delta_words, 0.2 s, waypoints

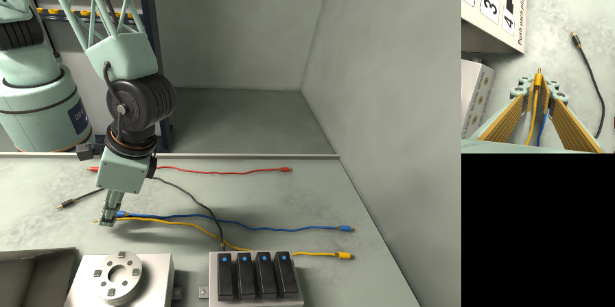R -265 535 362, -39 92 -5, -15 0 99, 14. Camera 599, 4 66 75, 100 -6 0

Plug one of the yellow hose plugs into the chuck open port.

R right 25 up 3 near 1 ccw 16 close 14
